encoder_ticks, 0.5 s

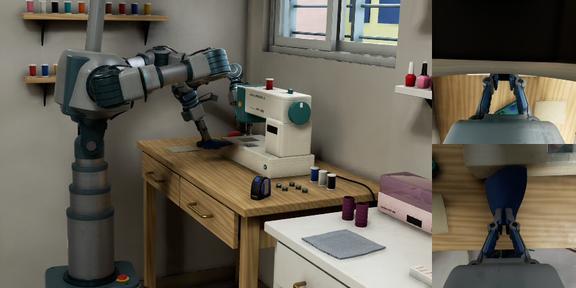R joints 110 -3 -107 102 -108 74 -78, 449 134 98, 44 6 -90, 15 -99 0, 4. L joints 107 41 -108 73 123 -67 -59, 625 217 127, 5 -43 -90, -99 -14 1, 18. Torso joints 263. Camera -165 -2113 556, 27 94 -20, 96 -28 2
3297,2010,836,3205,823,2892,1155,4,3266,2517,817,2875,3448,1284,1381,18,263

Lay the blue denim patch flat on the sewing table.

3274,1985,798,3300,787,2900,1281,0,3271,2521,819,2879,3449,1281,1382,0,261
